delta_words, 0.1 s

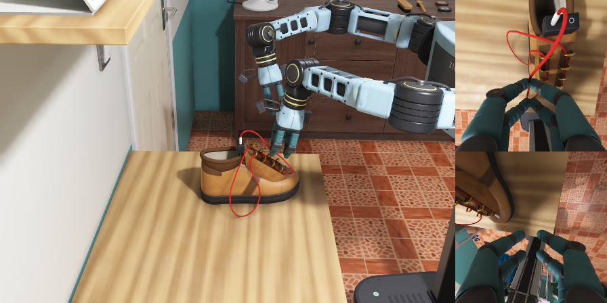R 144 700 1411, 24 93 -27, 5 26 96, 17, tips 18 -16 131, 19 17 131, -19 16 131, -19 -16 131. L 132 709 1191, -21 98 0, 0 0 100, 0, tips 18 3 132, 19 -8 132, -19 -6 132, -19 4 133. Base. Camera 875, 0 51 86, 100 0 0

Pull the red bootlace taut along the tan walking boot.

R right 16 down 13 away 7 tipaway 4 ccw 10 tipleft 2 open 1t500500500i500500499m500500499r500500499 L left 9 down 12 near 20 tipaway 0 open 1t500483490i500526485m500524486r500474484
